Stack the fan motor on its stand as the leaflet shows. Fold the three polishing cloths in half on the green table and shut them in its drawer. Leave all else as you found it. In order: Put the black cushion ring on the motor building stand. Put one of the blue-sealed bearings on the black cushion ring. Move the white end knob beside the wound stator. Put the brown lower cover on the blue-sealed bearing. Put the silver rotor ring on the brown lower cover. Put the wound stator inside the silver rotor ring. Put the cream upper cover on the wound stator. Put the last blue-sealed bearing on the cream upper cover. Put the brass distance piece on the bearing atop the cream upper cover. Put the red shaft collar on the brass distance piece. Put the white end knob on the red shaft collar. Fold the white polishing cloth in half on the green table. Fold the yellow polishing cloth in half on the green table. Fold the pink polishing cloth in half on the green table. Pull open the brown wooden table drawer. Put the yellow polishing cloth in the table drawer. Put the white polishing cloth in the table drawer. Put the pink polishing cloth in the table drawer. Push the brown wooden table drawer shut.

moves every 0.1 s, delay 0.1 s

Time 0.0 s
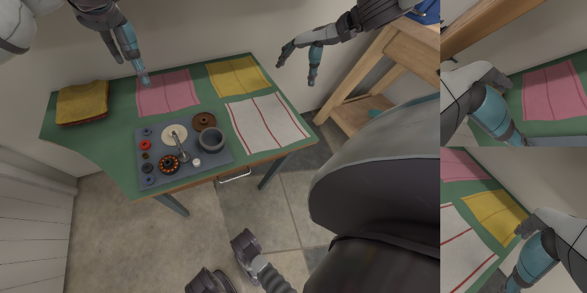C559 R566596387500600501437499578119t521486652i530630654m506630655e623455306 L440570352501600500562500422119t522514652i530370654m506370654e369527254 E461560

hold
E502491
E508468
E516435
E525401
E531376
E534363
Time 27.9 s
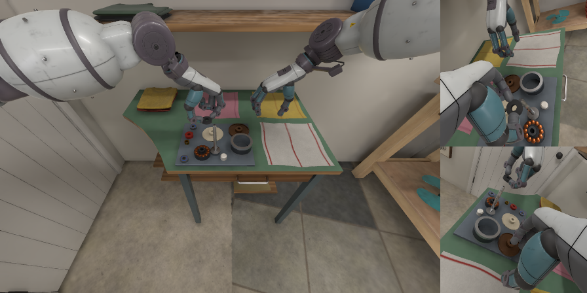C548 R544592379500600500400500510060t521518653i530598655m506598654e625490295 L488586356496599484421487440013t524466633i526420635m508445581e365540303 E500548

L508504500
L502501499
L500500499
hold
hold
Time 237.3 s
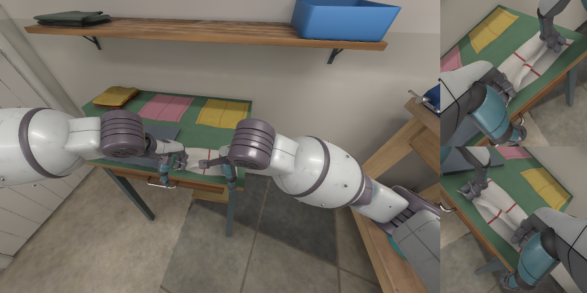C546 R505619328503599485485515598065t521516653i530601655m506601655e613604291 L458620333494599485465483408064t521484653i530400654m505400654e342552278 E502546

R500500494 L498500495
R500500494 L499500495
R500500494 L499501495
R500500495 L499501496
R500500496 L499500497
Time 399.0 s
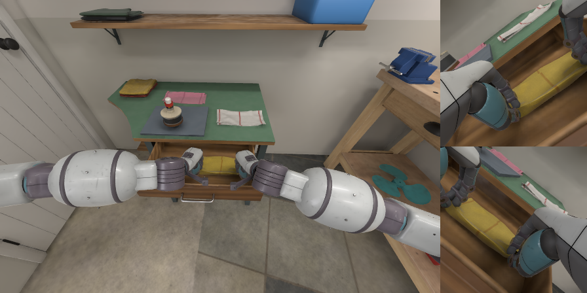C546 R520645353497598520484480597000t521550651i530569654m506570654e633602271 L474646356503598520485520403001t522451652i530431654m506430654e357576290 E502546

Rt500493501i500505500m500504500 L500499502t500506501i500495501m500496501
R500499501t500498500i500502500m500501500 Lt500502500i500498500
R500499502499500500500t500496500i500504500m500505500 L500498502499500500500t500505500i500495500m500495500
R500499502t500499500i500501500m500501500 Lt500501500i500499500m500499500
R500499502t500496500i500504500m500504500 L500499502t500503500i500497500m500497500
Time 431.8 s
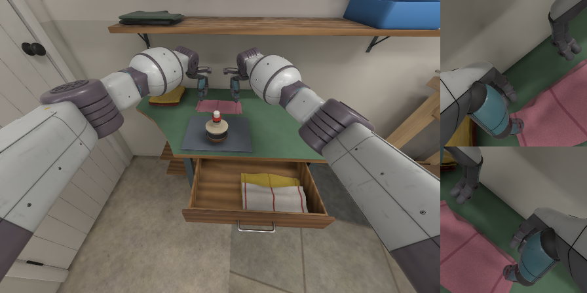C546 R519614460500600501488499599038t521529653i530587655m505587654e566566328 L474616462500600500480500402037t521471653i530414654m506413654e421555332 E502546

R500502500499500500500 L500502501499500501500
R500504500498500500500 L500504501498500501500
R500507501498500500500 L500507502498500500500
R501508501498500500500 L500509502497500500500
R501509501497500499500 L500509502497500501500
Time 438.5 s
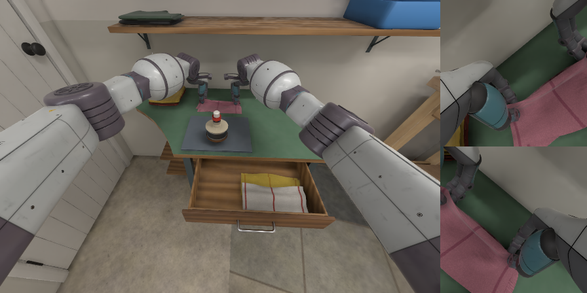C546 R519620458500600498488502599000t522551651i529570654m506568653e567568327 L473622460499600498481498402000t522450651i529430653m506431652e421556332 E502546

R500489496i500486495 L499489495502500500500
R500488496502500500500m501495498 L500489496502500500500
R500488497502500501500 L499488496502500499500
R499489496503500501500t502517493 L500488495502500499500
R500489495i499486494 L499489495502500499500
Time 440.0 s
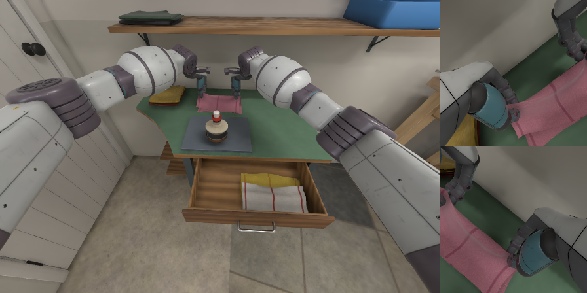C546 R519610455499600505488495599000t522551651i530569654m506568653e577569325 L473611457501600505481505402000t522450651i529430653m506431652e409553329 E502546

R503483486503500501500 L502483486503500500500
R503477481504500501500e528499492 L503477481504500499500
R505475478504500501500 L504475478504500499500
R506476477504500501500 L506477477504500499500
R511480478 L510479479
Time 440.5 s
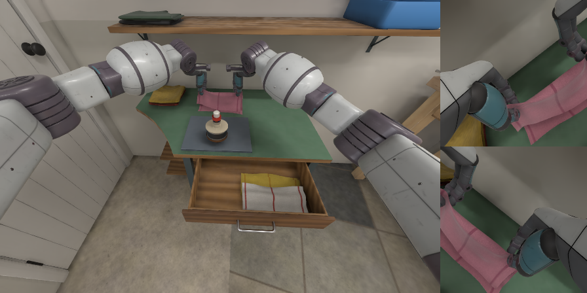C546 R521601447498599512488488599000t522551651i530569654m506568653e589569321 L474602449502599511481511402000t522450651i529430653m506431652e398550326 E502546

R514482479 L514481479501500499500e489489496
R517484479500500500500 L518483479
R520485478 L520485478
R521486478 L521486479
R521486479e526494487 L521486479
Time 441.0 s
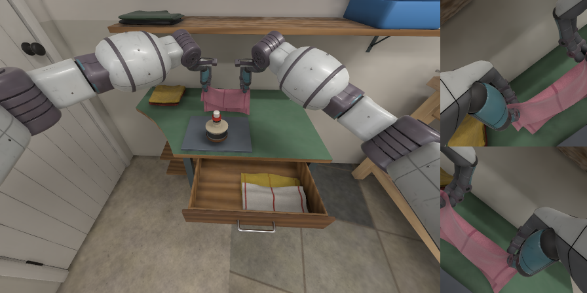C546 R528591436498599515488485598000t522551651i530569654m506568653e604569315 L482592438503599514481515403000t522449651i529430653m506431652e392545323 E502546

R522487480 L522488479
R524489480 L523490479
R526493481498500500500 L526493481499501501500e510493505
R527496482 L527495483498501501500e513492506
R528497483498500500500 L528497483e515495507
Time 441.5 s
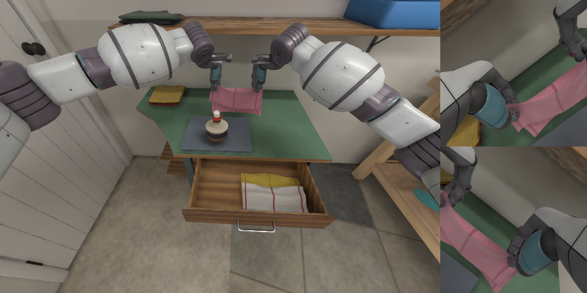C546 R541585425498599514488485598000t522551651i530569654m506568653e617568307 L494586427503599514481514403000t522449651i529430653m506431652e394543324 E502546

R529498483498500500500 L529499483498500500500e514498506
R529499483498500500500 L529500483e515498506
R528499484498500500500 L529499484498500500500e518497507
R529499484498500500500 L529498483e517497506
R528499483498500500500 L530499483
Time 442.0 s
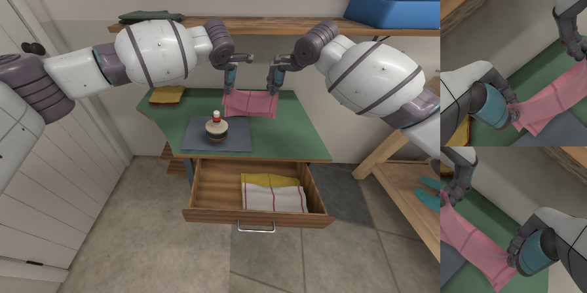C546 R556584415498599512489488599000t522551651i530569654m506568653e629567297 L509585418502599511481511403000t522450651i529430653m506431652e402541328 E502546

R527498482498500500500 L526499482499500501500
R523499480 L523500480498500501500
R518500477498500500500 L517499477498500500500
R512499474498500500500 L513499474498500500500e503497501
R506499471498500499500 L506500471e496495499
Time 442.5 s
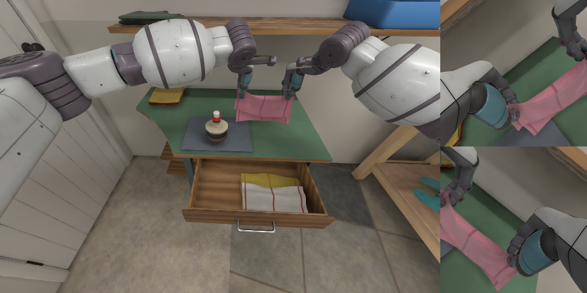C546 R569584405499600509488491599000t522551651i530569654m506568653e640566286 L522585407501600509481509402000t522450651i529430653m506431652e409541330 E502546

R502500468498500499500e515494482 L502500468498500500500
R500500467497500500500e515495481 L500500467498500500500
R499499467e514496481 L500499467498500501500
R500500467498500500500e513496482 L500500467498500501500
R500500467498500500500e513495481 L500500467498500501500
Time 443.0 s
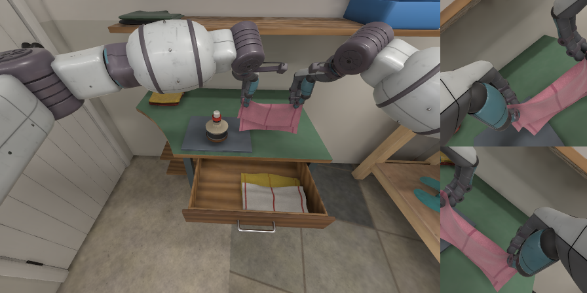C546 R570583388499600507489493599000t522551651i530569654m506568653e648564276 L524585390501600506481507402000t522450651i529430653m506431652e406539329 E502546

R499500467497500500500e512495482 L499500467497500501500
R499499467 L500499467
R500500467498500500500 L500500467498500500500
R500500467498499500500 L500500467498500500500
R499500467497500500500 L500500467498500501500e497497499
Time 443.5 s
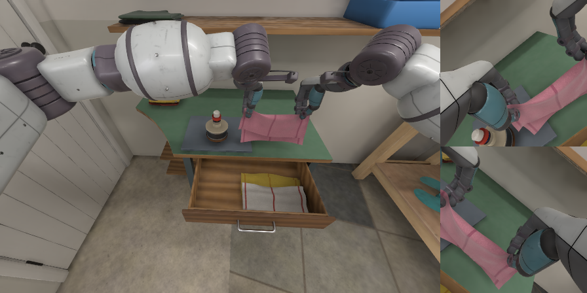C546 R570583370500600504489496599000t522551651i530569654m506568653e655561265 L524584372501600504481504402000t522450651i529430653m506431652e403539328 E502546

R499500468 L499500468497500501500e498495499
R496501469497500500500 L496501469e495497498
R492502471 L491503471497500501500
R485502475497500500500 L486503475497500501500
R480503478497500499500 L481503479497500501500
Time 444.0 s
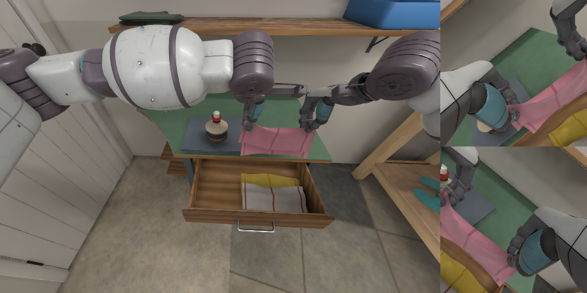C546 R568584353500600501488499599000t522551651i530569654m506568653e659559257 L522586355500600500481500402000t522450651i529430653m506431652e400539327 E502546

R475504481496500499500 L476505481496500501500
R473505482496500499500 L473506481496500501500e475501489
R472505482496499500500e490505520 L472505482496500501500e474500487
R473505482496500500500e490504520 L473504482e474501486
R473505483497500500500 L474505483497500501500e474503486
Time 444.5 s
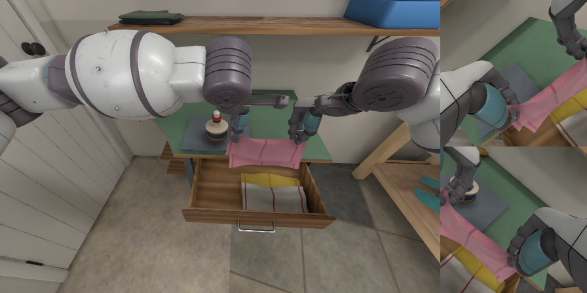C546 R556586342501600495488505599000t522551651i530569654m506568653e656561263 L509587344499600495481495402000t522450651i529430653m506431652e389540322 E502546

R473507483497500499500 L474508483496500501500e476504486
R475510484497500499500 L475511484496500501500e475505485
R477515485497500500500 L477514485497500501500e479507486
R479519486497500500500 L480518486497500500500e479509485
R482523487497500500500 L482523487497500500500
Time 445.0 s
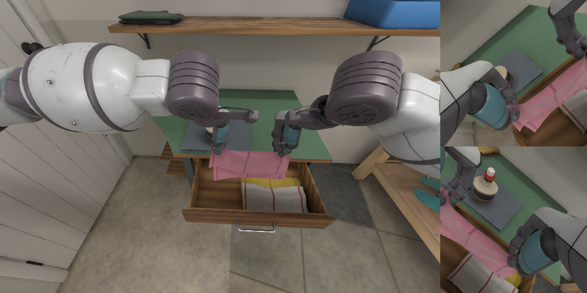C546 R542591333501600490489510599000t522551651i530569654m506568653e650565273 L496592335498599490481490402000t522450651i529430653m506431652e376542314 E502546

R482524488497499500500 L482525488497500501500
R483526488497500499500 L483527488497500501500
R485522490498500499500 L486522491
R489517493499500500500 L489517493499500500500
R494510495 L493510495
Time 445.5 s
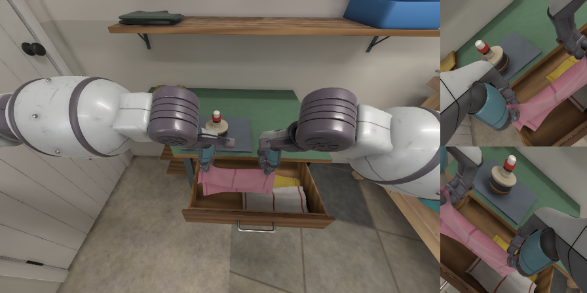C546 R533604326502599485489515598000t522551651i530569654m506568653e644573278 L487605329497599486481485403000t522450651i529430653m506431652e367550306 E502546

hold
hold
hold
hold
hold
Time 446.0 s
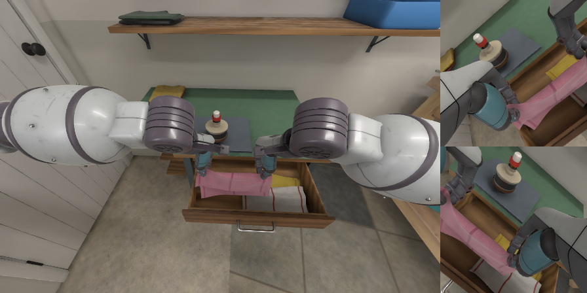C546 R531606325502599485488515598000t522551651i530569654m506568653e643575279 L485607327497599485481485403000t522450651i529430653m506431652e365551305 E502546

hold
hold
hold
hold
R499500500
hold
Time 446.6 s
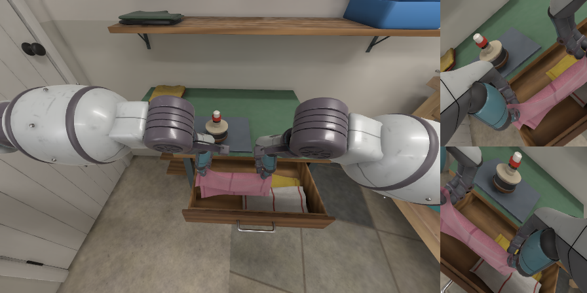C546 R531606325502599485488515598000t522551651i530569654m506568653e643575279 L485607327497599485481485403000t522450651i529430653m506431652e365551305 E502546

hold
hold
hold
R500502499499500500500 L500502498499500500500
R500504498 L500505497
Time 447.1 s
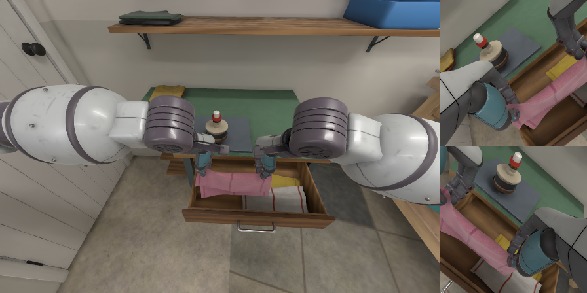C546 R531606325502599485488515598000t522551651i530569654m506568653e643575279 L485607327497599485481485403000t522450651i529430653m506431652e365551305 E502546

R500507496498500500500 L500509496498500501500e500502501
R500509495497500500500 L500511495497500501500e502501502
R500510495497500499500 L500512494497500501500
R499510495498500499500e500501500 L500512494497500501500
R499510495498500500500 L499511494497500500500
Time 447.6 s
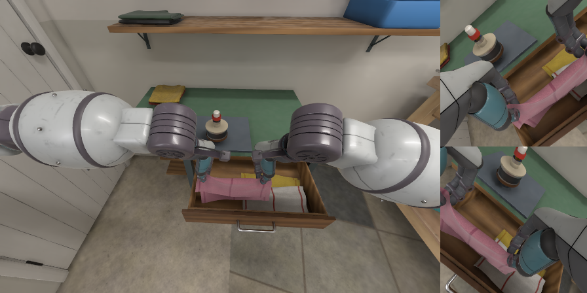C546 R531610323502598481489519597000t522551651i530569654m506568653e642577278 L485612324496598481481480404000t522450651i529430653m506431652e365552305 E502546

R500510494497500500500 L500511495497500500500
R500511494497500500500 L500512496i500513495
R500511496498500500500 L500513497499500501500
R500511497 L500513499
R500511498499500500500 L500513501499500500500
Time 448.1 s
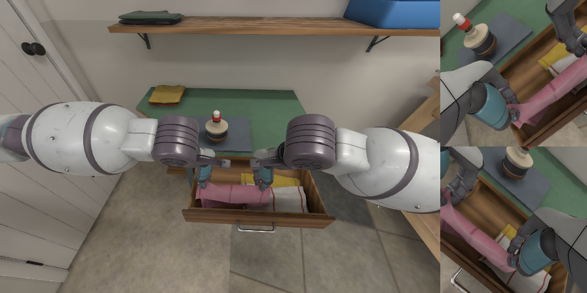C546 R531616320502597477488523597000t522551651i530569654m506568653e643578277 L485619322495597477481476405000t522450651i529430653m506431652e366556305 E502546

R500511500 L500513503
R500511502 L500513504
R500511502 L500513504
R500511502 L500512504e501502500
R500509503 L500509503
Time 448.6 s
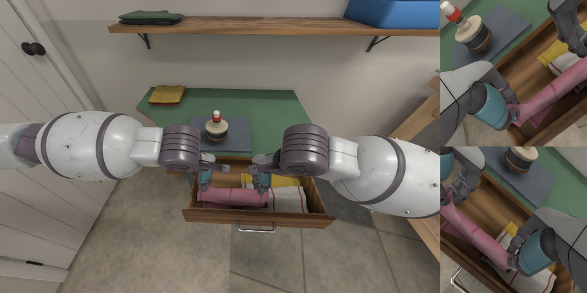C546 R531622320503597476488524596000t522551651i530569654m506568653e643581275 L485626324495597476481475405000t522450651i529430653m506431652e366560304 E502546

R500506502 L500506502
R500503501 L500504501
hold
hold
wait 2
R501501499 L502503498
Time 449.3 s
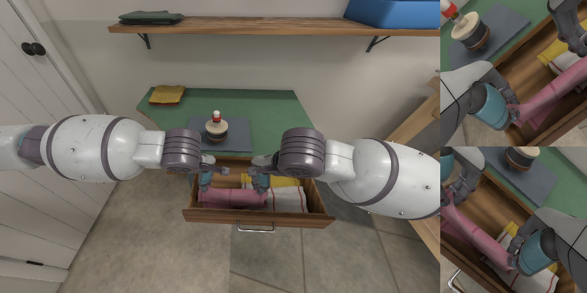C546 R531624321502597476488524596000t522551651i530569654m506568653e642582275 L485628325495597476481476405000t522450651i529430653m506431652e366560304 E502546

R503502499 L504506497
R505502499 L505508496
R505502500 L505508495
R504502500 L505508495
R504502500 L504508496
